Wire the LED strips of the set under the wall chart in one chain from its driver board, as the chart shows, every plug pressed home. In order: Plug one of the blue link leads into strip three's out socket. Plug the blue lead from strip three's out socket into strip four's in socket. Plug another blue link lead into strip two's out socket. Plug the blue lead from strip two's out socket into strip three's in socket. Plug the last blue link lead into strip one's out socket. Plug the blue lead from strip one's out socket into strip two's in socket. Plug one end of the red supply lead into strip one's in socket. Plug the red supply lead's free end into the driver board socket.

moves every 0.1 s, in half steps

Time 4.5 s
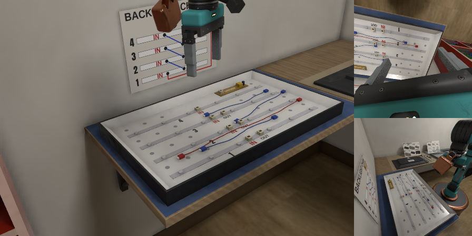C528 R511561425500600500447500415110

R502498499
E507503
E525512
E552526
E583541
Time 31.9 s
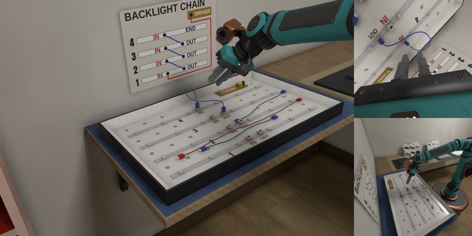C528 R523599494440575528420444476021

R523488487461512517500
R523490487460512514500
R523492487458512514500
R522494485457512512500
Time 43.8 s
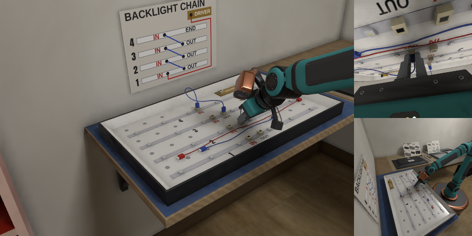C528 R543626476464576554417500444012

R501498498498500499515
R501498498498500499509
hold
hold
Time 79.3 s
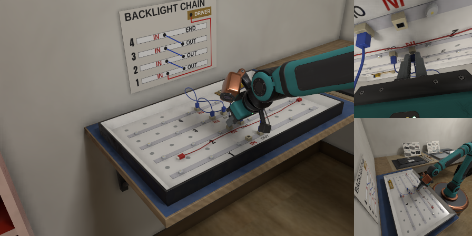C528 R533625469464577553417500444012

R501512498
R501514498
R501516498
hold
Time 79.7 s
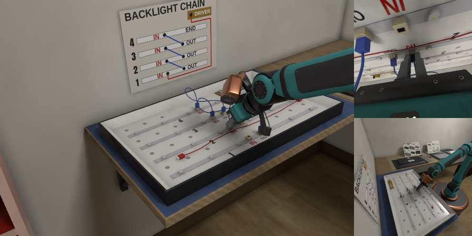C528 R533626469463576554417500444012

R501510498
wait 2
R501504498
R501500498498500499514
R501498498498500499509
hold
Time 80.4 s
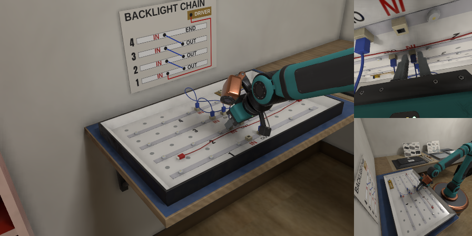C528 R533627469464576553417500444021

hold
hold
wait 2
R512470483
R520444467499502502510
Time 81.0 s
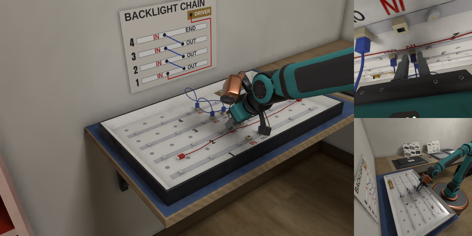C528 R534626469464577553417500444021

R514422458492506510500
R496422463485510520500
R478438471478514526500
R472454474473516530500
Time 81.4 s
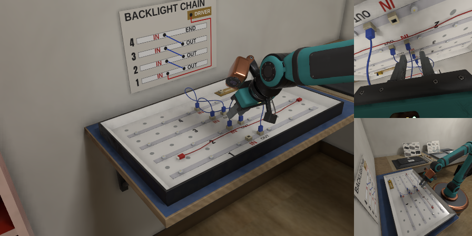C528 R534612462459577549415488449031

R470468474469518530500
R471476474468518529500
R468480475468518528500
R469482475466516526500
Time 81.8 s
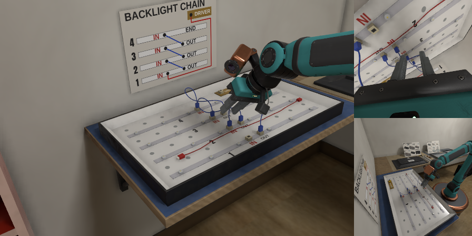C528 R528608458450577540414464463031

R468486476465516524500
R468486475463518521500
R469488475463518520500
R471490475462518517500
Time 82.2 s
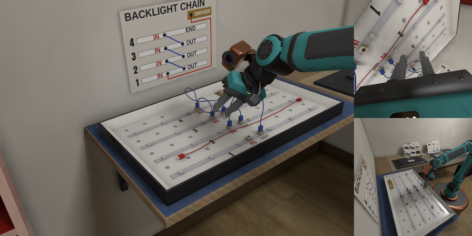C528 R522606454443578528418446483031

R471492474462518516500
R469494477461518513500
R469494475461518511500
R469496478459518511500
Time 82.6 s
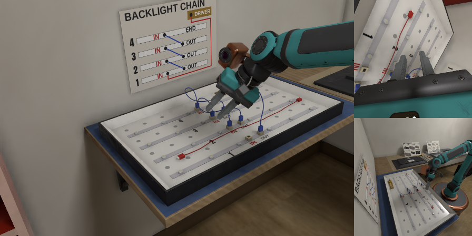C528 R517605450440578518421438504031

R469498476458518507500
R471500478458518505500
R469500478458518503500
R471502477460518501500
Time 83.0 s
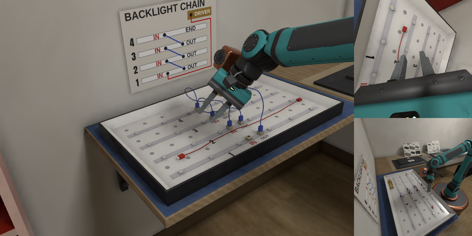C528 R511605446438578503427440532031

R469504476460518498500
R469506476458518496500
R468510479458518495500
R471510479458518493500
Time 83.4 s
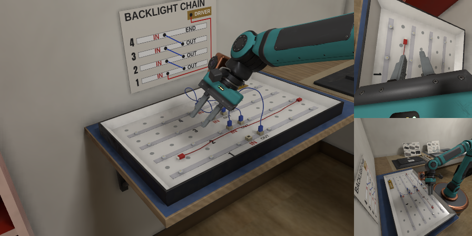C528 R505607442439578490431453555031

R470514479461518491500
R468516478461518488500
R469522478462518485500
R469526477462518482500
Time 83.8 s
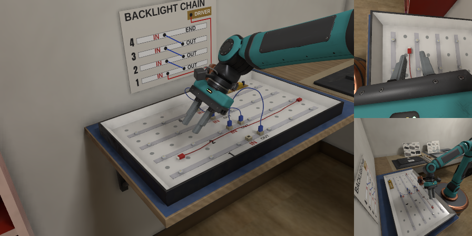C528 R500610438442579478436473572031

R470534480463520482500
R470544480466518481500
R478550485474514486500
R487550490485508490500
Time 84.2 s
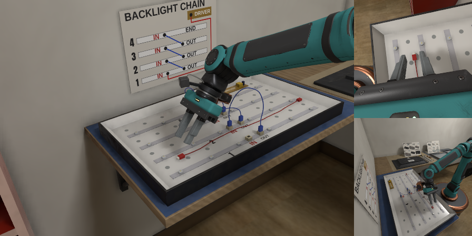C528 R494618435448579467443497582031

R496532493
R499514496
hold
hold
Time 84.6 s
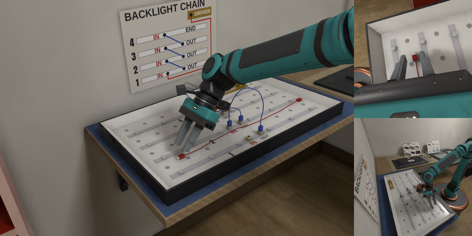C528 R494622435449579466444500583031

R502510499500498500490
R502520499
R500526500500496500500
R499524498
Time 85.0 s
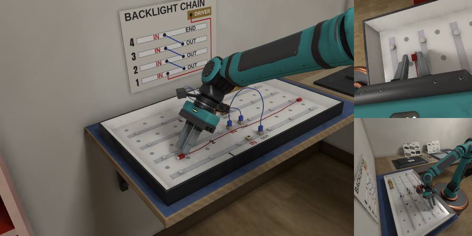C528 R494625435449579465443500582021

R500520497
R500518497
hold
hold
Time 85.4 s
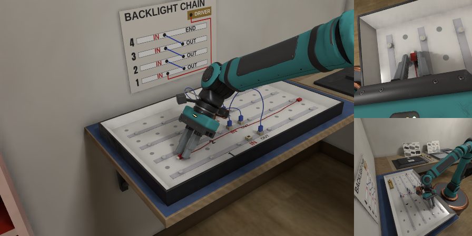C528 R493629435450579465443500582021

hold
R500498497500500500479
hold
hold
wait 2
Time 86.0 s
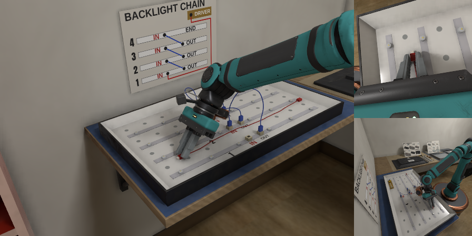C528 R493629435450579464443500582014

hold
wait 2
R504466499503500503500
R508434501505498506500
R520414502516492513500
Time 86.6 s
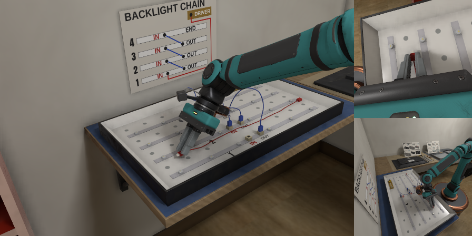C528 R494624435449578465443499582012

R529420504524486519500
R536436508533482522500
R539448509535482522500
R538462509537484521500
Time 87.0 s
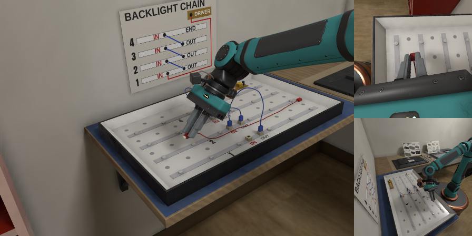C528 R500612436442577473436477574012

R538468508537484521500
R537472507538484519500
R538476508541484514500
R539480508542486512500
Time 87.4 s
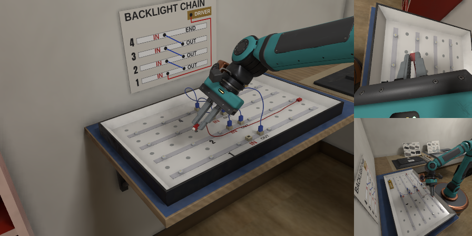C528 R505608438436575484434456561012

R538482509541486511500
R535486509541486509500
R534486510544486507500
R537490508544486506500
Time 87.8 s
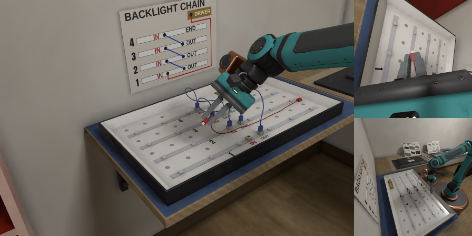C528 R513605440431573498432437538012

R537490509544488502500
R537494510544488501500
R536494511544488497500
R535496511544488496500
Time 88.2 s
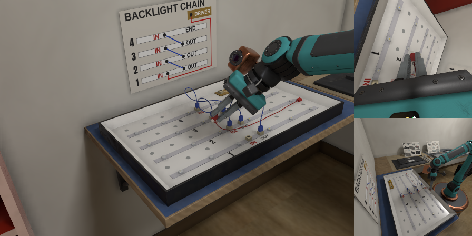C528 R519604442430571513431429513012

R534498510544490494500
R535500509544490493500
R536502511543490489500
R535502511542490486500
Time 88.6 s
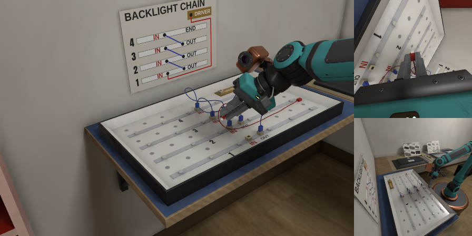C528 R525604444432568527428432489012

R535506511542490485500
R535508511542490484500
R535508512541490481500
R536510512539492479500
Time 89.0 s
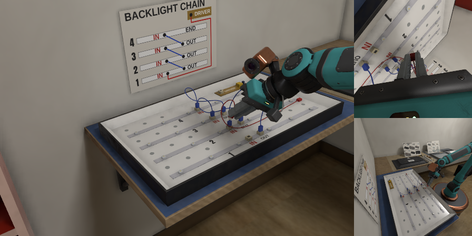C528 R531605447437566540423445468012

R535510511539492478500
R536514512538492475500
R535518512536492473500
R535524514535492471500
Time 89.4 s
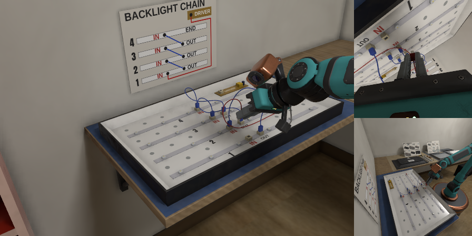C528 R538608449444564552418467453012

R535528512534494472500
R535538512532494471500
R531548510527494472500
R523554507520496478500
